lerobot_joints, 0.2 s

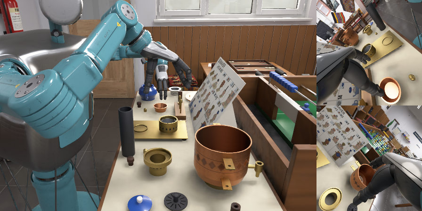R joints 111 32 -64 116 72 -90 53, 520 -60 302, 8 4 -100, 88 47 9, 96, tips 15 -12 123, 21 106 124, 4 106 125. L joints -31 72 51 120 110 -72 -52, 387 381 107, 2 -4 -100, -43 90 -4, 90, tips 15 6 124, 24 -99 126, 6 -100 125. Torso joints 154. Base. Camera 674 -706 529, -25 88 -40, 96 26 -1
{"right_j1.pos": 111.3, "right_j2.pos": 32.5, "right_j3.pos": -63.6, "right_j4.pos": 116.2, "right_j5.pos": 72.1, "right_j6.pos": -89.7, "right_j7.pos": 52.6, "right_grip.pos": 100, "right_thumb_x.pos": 15.1, "right_thumb_y.pos": -12.1, "right_thumb_z.pos": 123.1, "right_index_x.pos": 21.2, "right_index_y.pos": 105.7, "right_index_z.pos": 124.2, "right_middle_x.pos": 4.1, "right_middle_y.pos": 106.4, "right_middle_z.pos": 125.3, "left_j1.pos": -31.2, "left_j2.pos": 71.6, "left_j3.pos": 50.6, "left_j4.pos": 119.8, "left_j5.pos": 110.3, "left_j6.pos": -72.1, "left_j7.pos": -52.0, "left_grip.pos": 94, "left_thumb_x.pos": 14.7, "left_thumb_y.pos": 5.7, "left_thumb_z.pos": 124.4, "left_index_x.pos": 24.2, "left_index_y.pos": -99.4, "left_index_z.pos": 125.7, "left_middle_x.pos": 6.1, "left_middle_y.pos": -99.6, "left_middle_z.pos": 125.2, "t1.pos": 154.2, "forward.pos": 0.0, "left.pos": 0.0, "turn_left.pos": 0.0}

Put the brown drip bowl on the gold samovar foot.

{"right_j1.pos": 111.3, "right_j2.pos": 32.4, "right_j3.pos": -63.6, "right_j4.pos": 116.2, "right_j5.pos": 72.1, "right_j6.pos": -89.8, "right_j7.pos": 52.6, "right_grip.pos": 100, "right_thumb_x.pos": 15.0, "right_thumb_y.pos": -12.0, "right_thumb_z.pos": 123.1, "right_index_x.pos": 21.2, "right_index_y.pos": 105.6, "right_index_z.pos": 124.3, "right_middle_x.pos": 4.0, "right_middle_y.pos": 106.3, "right_middle_z.pos": 125.3, "left_j1.pos": -31.5, "left_j2.pos": 68.6, "left_j3.pos": 49.8, "left_j4.pos": 115.1, "left_j5.pos": 110.4, "left_j6.pos": -75.8, "left_j7.pos": -60.1, "left_grip.pos": 94, "left_thumb_x.pos": 14.7, "left_thumb_y.pos": 6.4, "left_thumb_z.pos": 124.6, "left_index_x.pos": 24.2, "left_index_y.pos": -99.4, "left_index_z.pos": 125.7, "left_middle_x.pos": 6.1, "left_middle_y.pos": -99.7, "left_middle_z.pos": 125.2, "t1.pos": 154.2, "forward.pos": 0.0, "left.pos": 0.0, "turn_left.pos": 0.0}
